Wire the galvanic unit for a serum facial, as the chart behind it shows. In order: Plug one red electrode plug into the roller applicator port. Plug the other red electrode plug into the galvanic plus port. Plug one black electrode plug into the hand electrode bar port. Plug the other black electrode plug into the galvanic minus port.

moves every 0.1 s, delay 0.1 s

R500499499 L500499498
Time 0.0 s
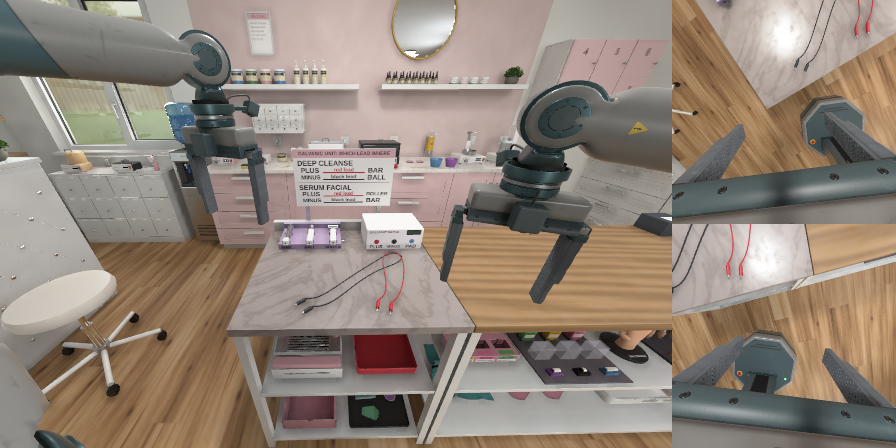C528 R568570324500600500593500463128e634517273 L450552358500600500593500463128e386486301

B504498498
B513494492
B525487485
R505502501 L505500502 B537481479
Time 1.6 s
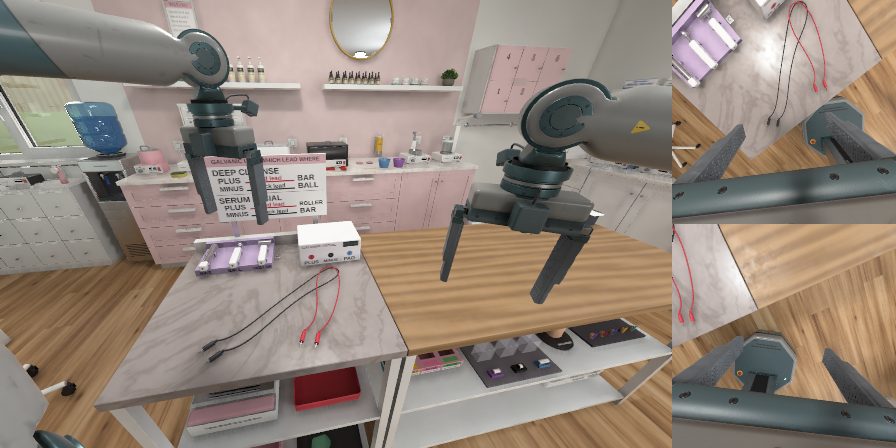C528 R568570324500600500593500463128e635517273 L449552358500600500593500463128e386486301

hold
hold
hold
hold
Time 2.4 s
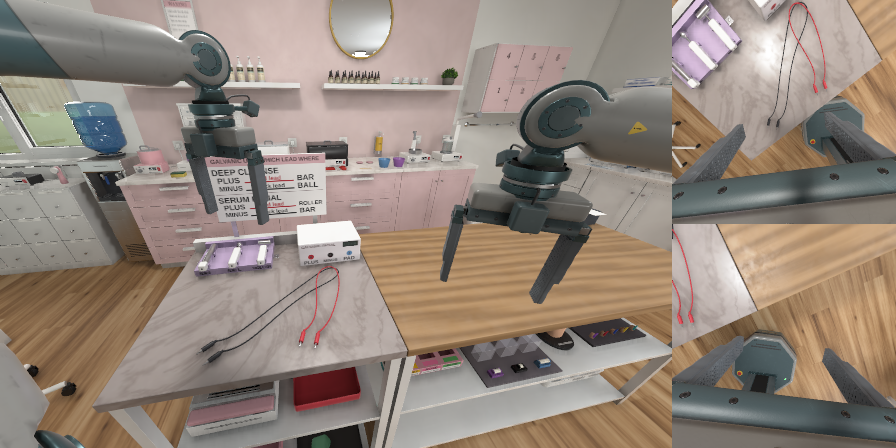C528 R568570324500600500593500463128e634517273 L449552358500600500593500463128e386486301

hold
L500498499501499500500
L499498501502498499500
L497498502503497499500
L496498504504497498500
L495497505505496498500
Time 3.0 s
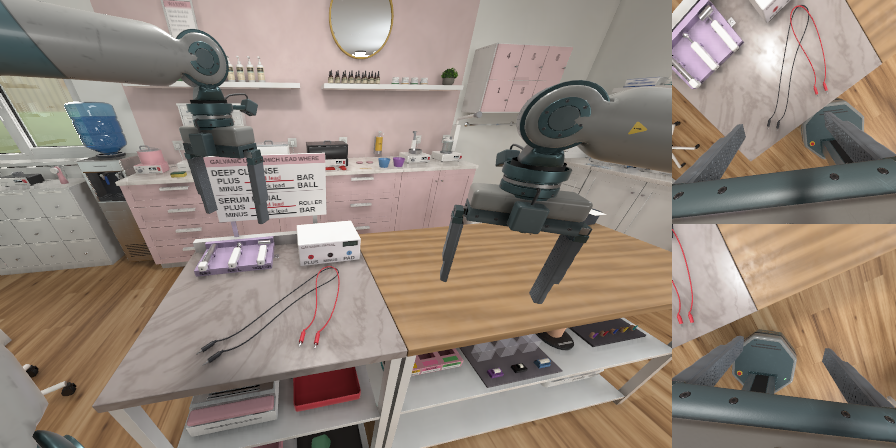C528 R568570324500600500593500463128e634517273 L449552359501600501594500465128e385487301

L495496507506494497500
L494495508508493496500
L493494509509492495500
L492493510510492494500
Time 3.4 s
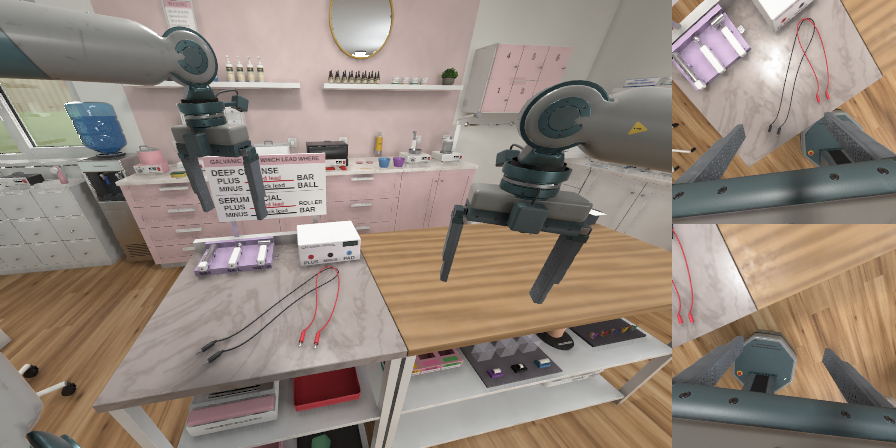C528 R568570324500600500593500463128e634517273 L447551361504600508596499470128e382488298

L491493511510491494500e486507487
L491492513511490493500e485507486
L491490514512489492500
L492489514512489491500
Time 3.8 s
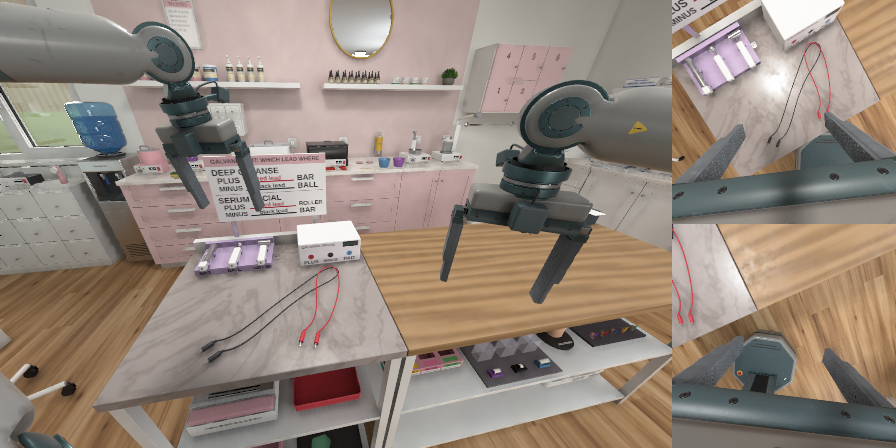C528 R568570324500600500593500463128e634517273 L444549366510597521598494480128e376491293

L491488514513489490500
L492487515514489488500e480517485
L493485515514489487500e479519484
L495483515514489485500e479520485
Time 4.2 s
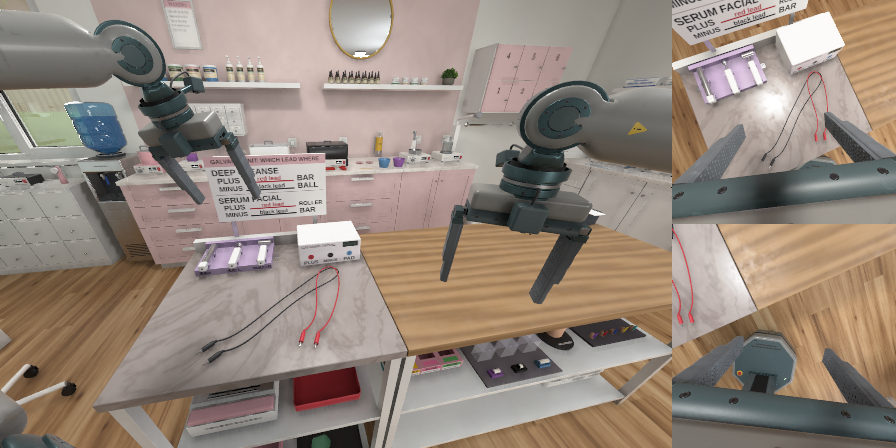C528 R568570324500600500593500463128e634517273 L441546371517592536598485492128e369496288

L496481515515490484500e479523486
L498479514515490483500
L500477513515491482500
L502475511515492480500e480530490
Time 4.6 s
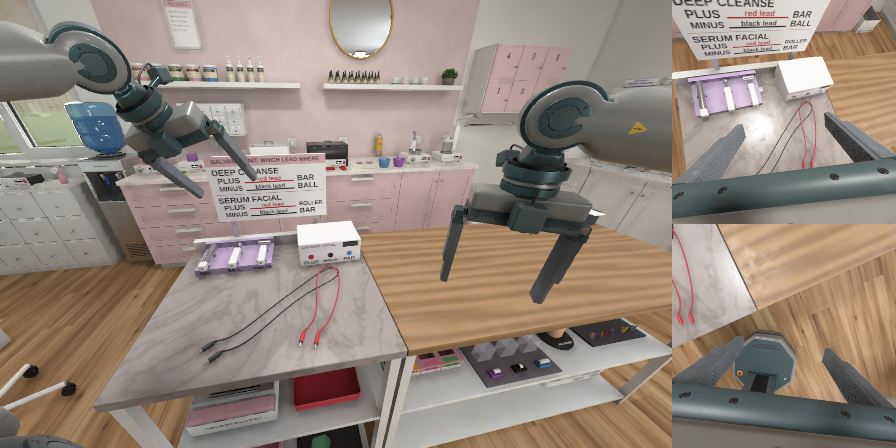C528 R568570324500600500593500463128e634517273 L439540377528580554594467500128e361504282

L505472509515493479500e481531491
L508469507515495478500e482532493
L512465507517497477500e483535497
L516459511521501478500e486534501
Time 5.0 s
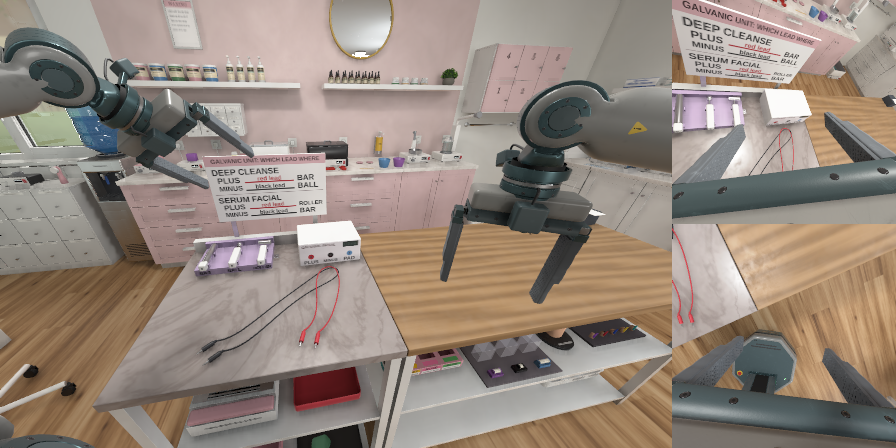C528 R568570324500600500593500463128e635517273 L440531381539561569584445500128e354515279

L518455517526506484500e490528505
L518454521530509490500e494521508
L517455519533511495500e496517509
L518457512534512498500e497516509
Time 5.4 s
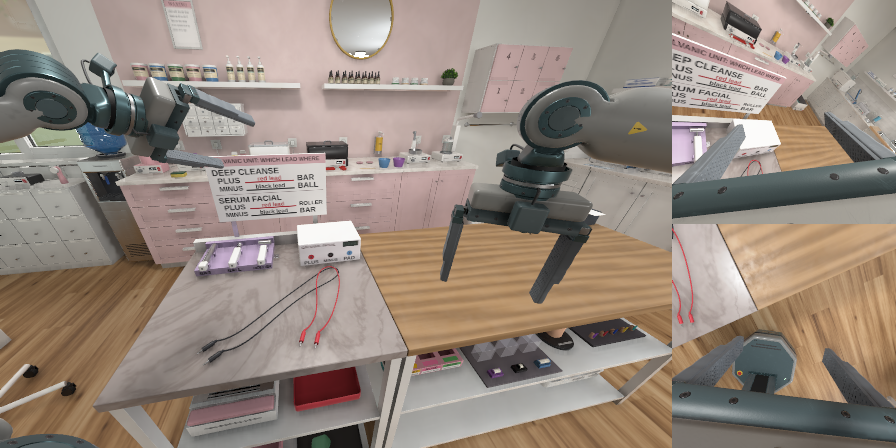C528 R568570324500600500593500463128e635517273 L446517387553530579570431479128e350524280

L518460504535513500500e497517509
L517466496535514501500e497523512
L515475490534513500500e495532514
L515485485532513500500e495540517
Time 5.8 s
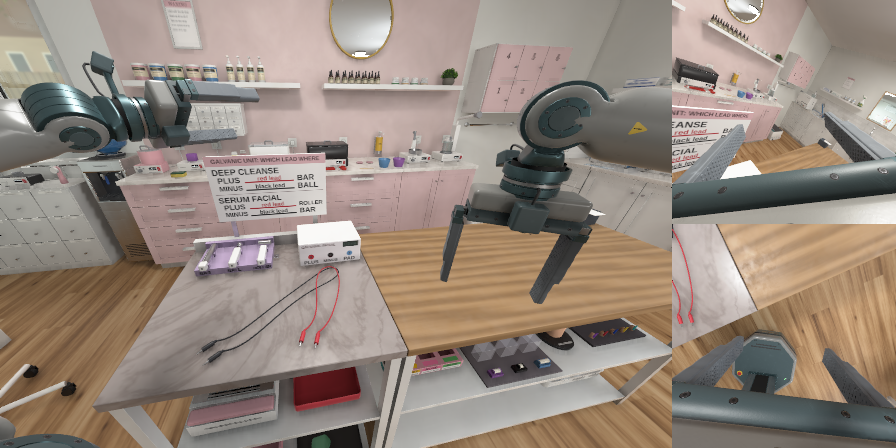C528 R568570324500600500593500463128e634517273 L452504390565497576563446444128e349530282

L520495479529513501500
L527502473528515502500e500545525
L535508468527516503500e503542528
L542514461527518505500e506538530
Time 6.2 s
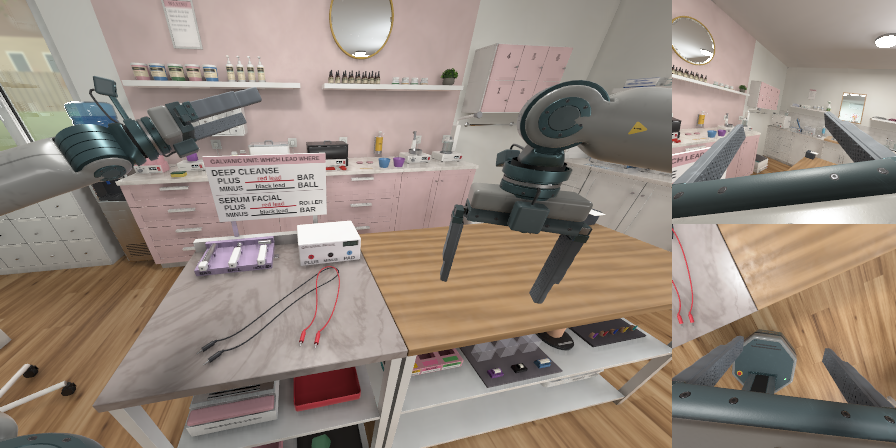C528 R568570324500600500593500463128e635517273 L458500384576473559552471420128e348543288

L547520456526520507500e510534532
L551527450526521509500e513530533
Re499501501 L553534447525522511500e515526535
L553540443525523513500e518523536
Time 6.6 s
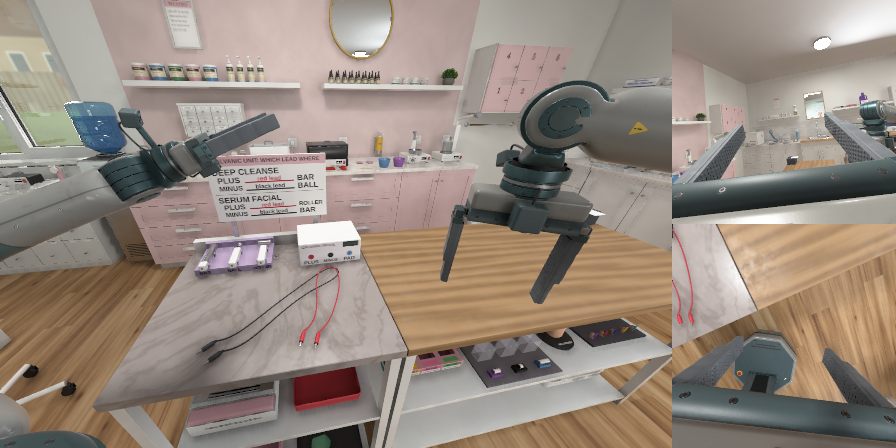C528 R568570324500600500593500463128e635517273 L473506371589465530533502406128e351555298

L553547438526525515500e520518538
L553556436527526518500e523514540
L546560440526525519500e523507538
L540564443525524520500e524505536
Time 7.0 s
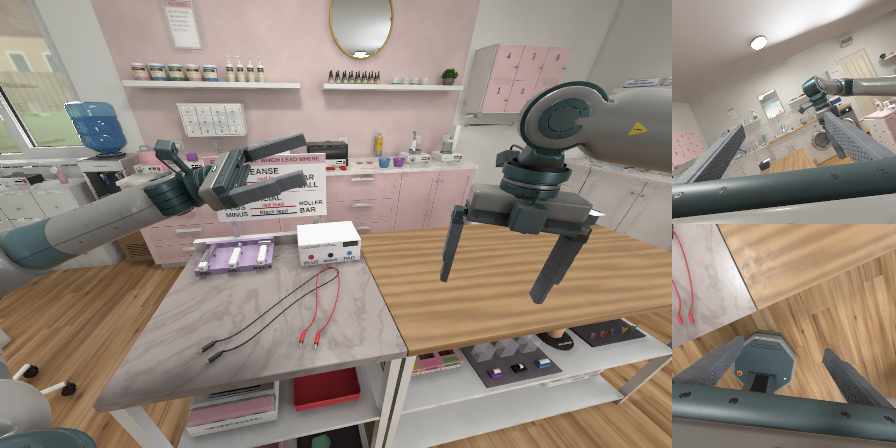C528 R568571324500600500593500463128e635517273 L490522351597476496504534406128e357562309

L534567447525523521500e526500536
L527570452525522521500e526496534
L519572459525521522500e526491532
L512573466524520523500e527490531
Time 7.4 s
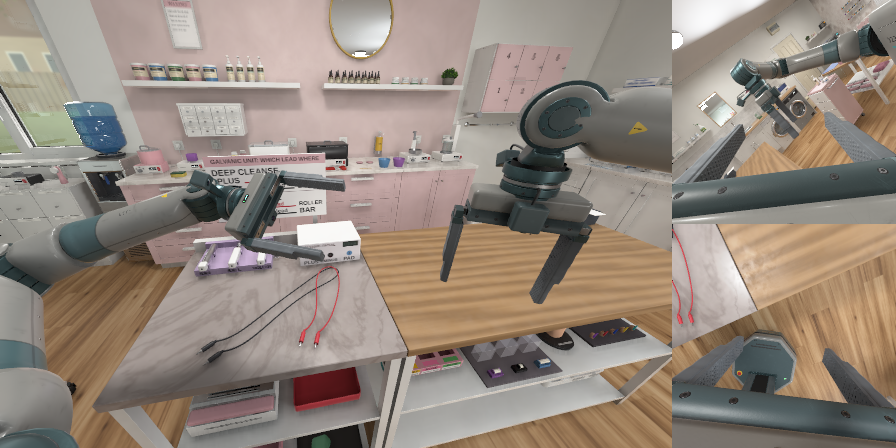C528 R568570324500600500593500463128e634517273 L503544333594504466470557424128e365562321

L505571473524519524500e528487528
L499569481524518525500e527484527
L494566489524516525500e527481525
L489562497523515524500e525480522
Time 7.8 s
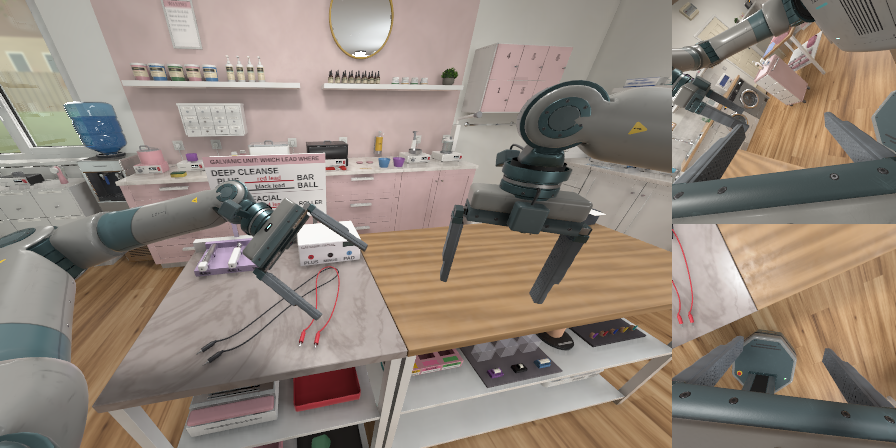C528 R568570324500600500593500463128e634517273 L505569323578539451439562452128e373558330

L485557504522513524500e525478520
L481552510522512523500e523477517
L479545515522510522500e522479515
L477539519521509521500e522478513
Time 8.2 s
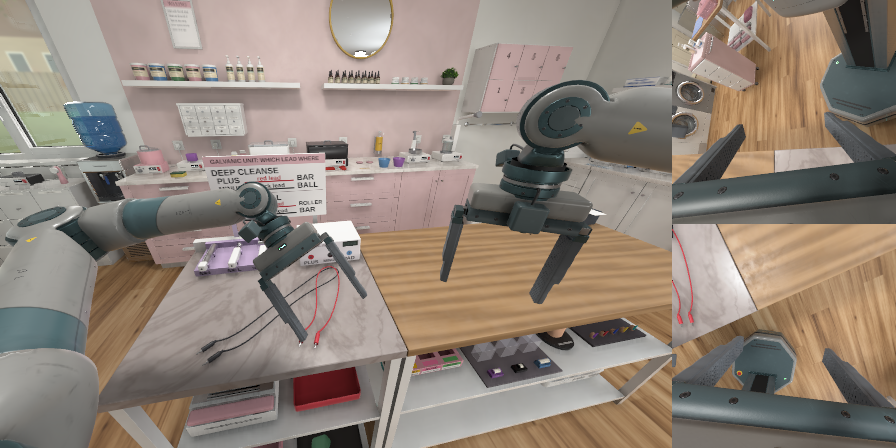C528 R568570324500600500593500463128e634517273 L501590324555570455417551479128e381551337

L477532522520508520500e521479512
L477526524519507519500e519478510
L477520526518506518500e519480509
L478516526517505516500e517482507
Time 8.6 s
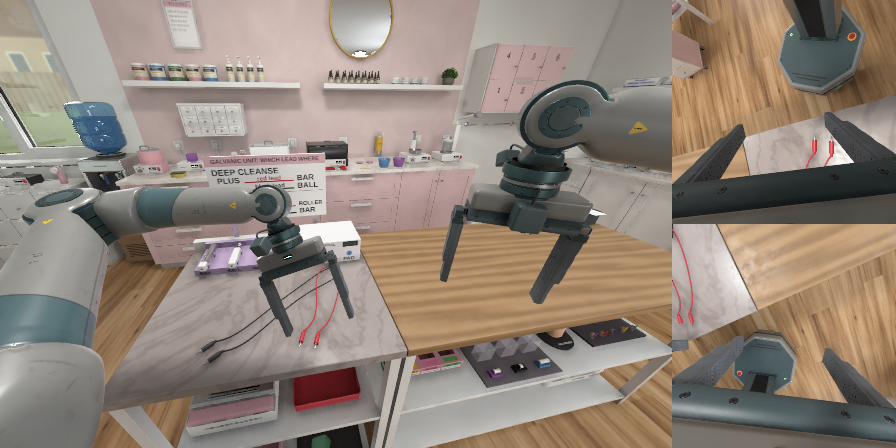C528 R568570324500600500593500463128e634517273 L493603331532590469406533499128e387544340

L480511525515504515500e515482506
L481508523514503513500e512483504
L483505521513503512500e512485504
L485503519511502510500e511487503
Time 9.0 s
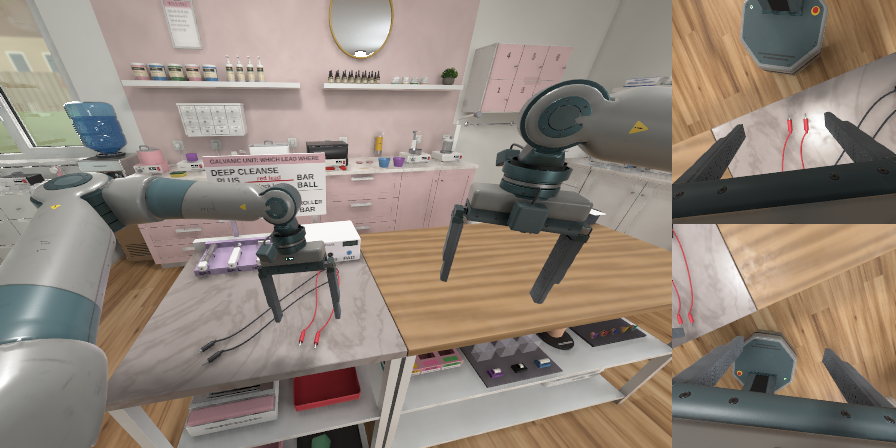C528 R568570324500600500593500463128e634517273 L486607340514598485402515508128e392538342

L488501516509502508500
L490500513508502507500
L493499510506501505500
L495499506504501504500
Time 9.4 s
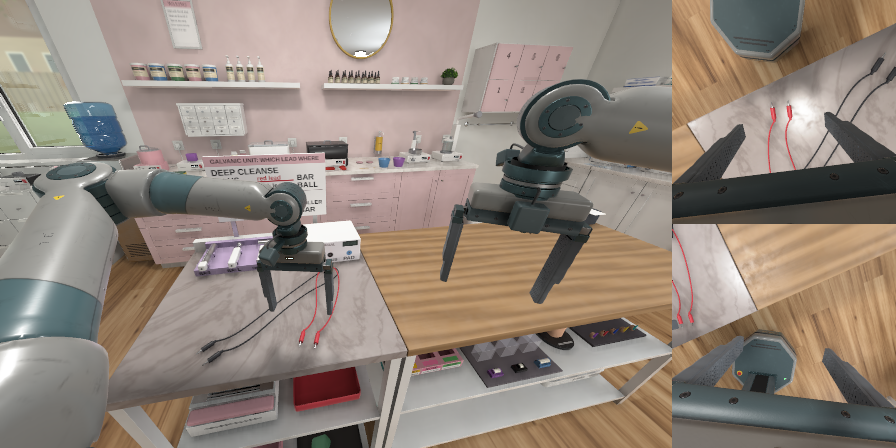C528 R568570324500600500593500463128e634517273 L481608347503600496401504512128e394534343

hold
hold
hold
hold
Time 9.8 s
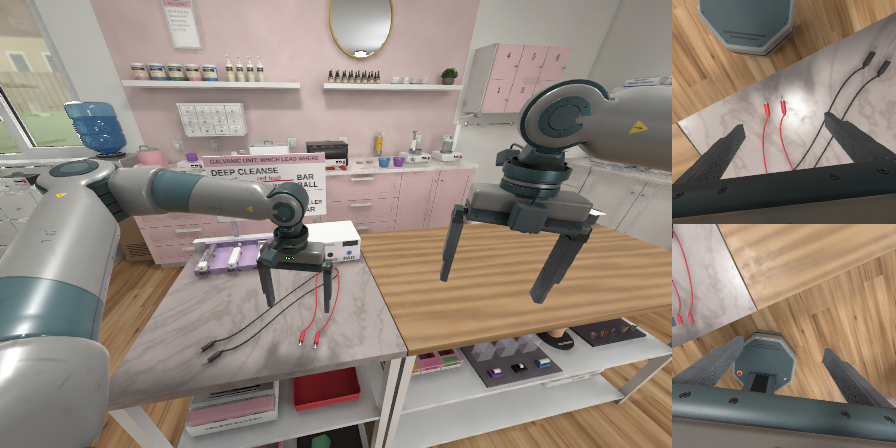C528 R568570324500600500593500463128e634517273 L480608348500600500401500513128e395533343

hold
hold
L500498498
hold
L500498498
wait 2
L501508498500500500460
L501517498500500500460
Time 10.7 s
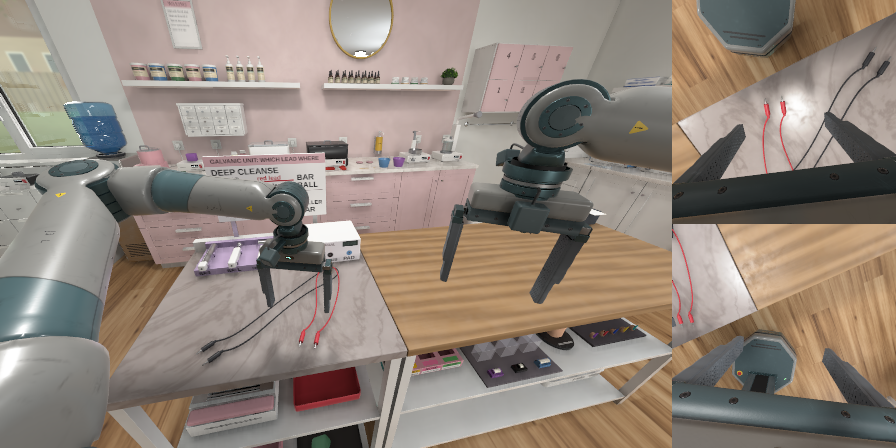C528 R568570324500600500593500463128e634517273 L480608348500600500401500513128e395533343

L500527498500500500460e503511505
L500533499501500500460
L500536498501500500460
L501537498501500500478
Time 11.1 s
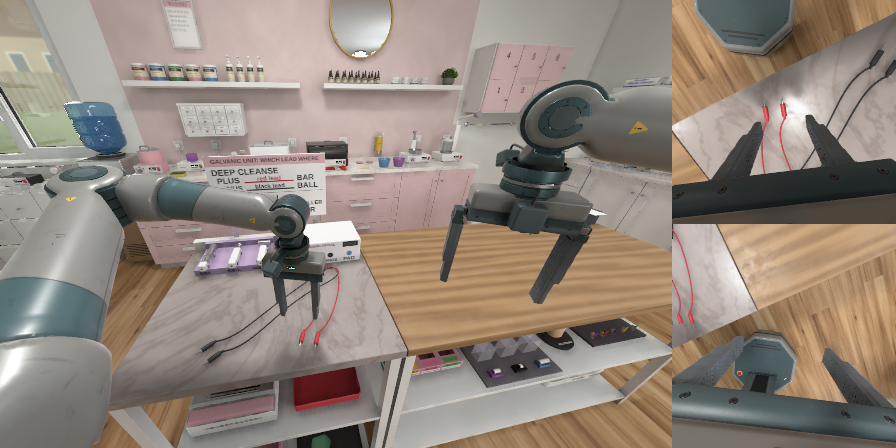C528 R568570324500600500593500463128e634517273 L480616348500600500401500513054e396537344

L501537498
L500536498
L500530498e504515505
L500523498e502510503
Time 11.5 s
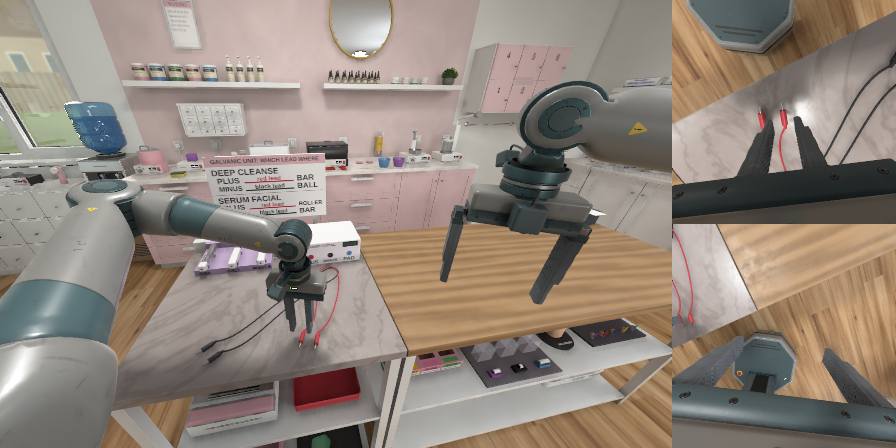C528 R568570324500600500593500463128e634517273 L480629348499600500401499513032e397544347

L500515499
L500510499
L500505499
hold
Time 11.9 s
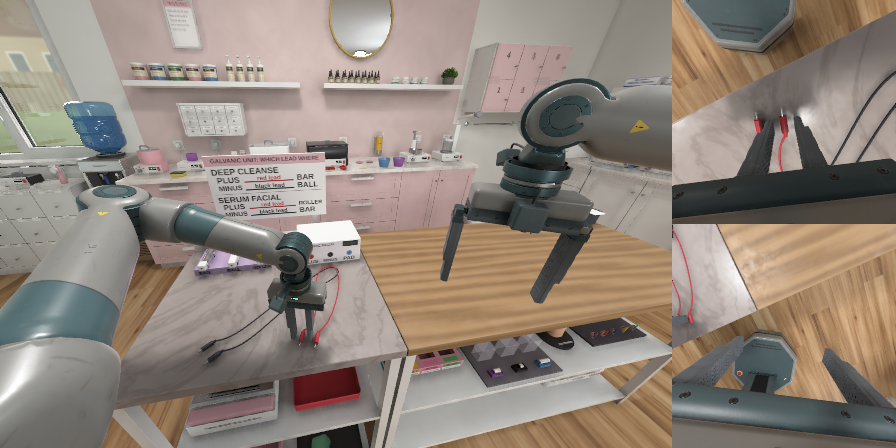C528 R568570324500600500593500463128e634517273 L480635348500600500401500513032e398546347

hold
hold
L500499499500499500468
hold
hold
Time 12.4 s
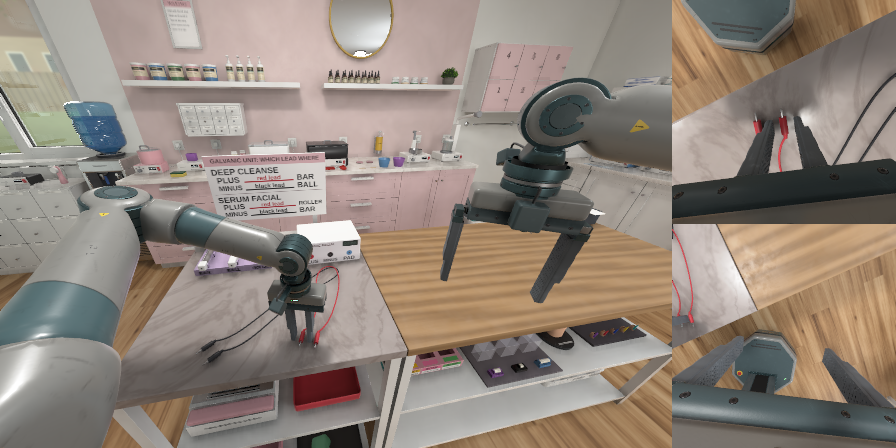C528 R568570324500600500593500463128e634517273 L480636347500600500401500513032e398546347

hold
hold
hold
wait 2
L501488499500502500500
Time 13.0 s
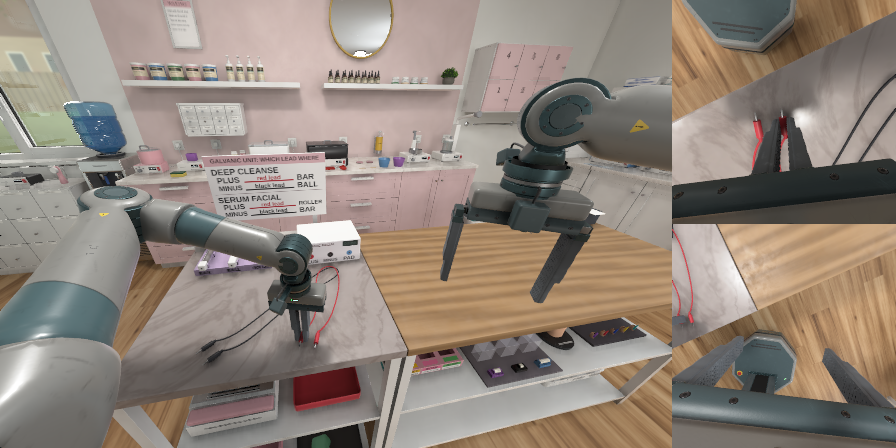C528 R568570324500600500593500463128e634517273 L480636347500600500401500512011e398546347

L501476499500505500500
L500465499500516500500
L500460499500527500500
L499459500500536500500e496480494
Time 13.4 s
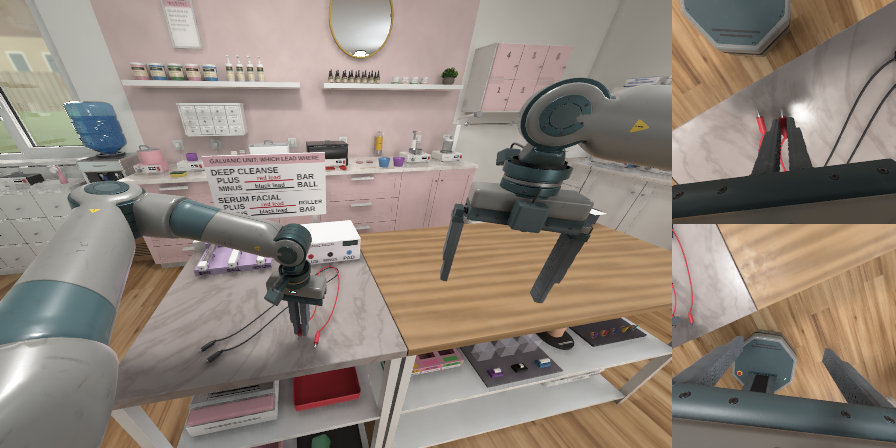C528 R568570324500600500593500463128e634517273 L480629348500600500403500523011e397544346

L498460501500539500500
L495465505500540500500
L491471508500539500500
L486478514500539500500
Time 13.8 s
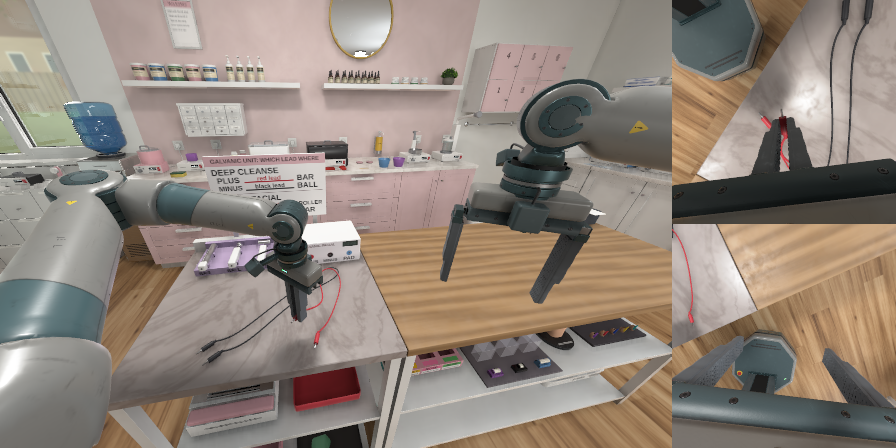C528 R568570324500600500593500463128e634517273 L479616349501600500423500563011e395538344

L482484519500540500500e486500491
L478490524500540501500
L475495527500540501500
L473498529501540500500
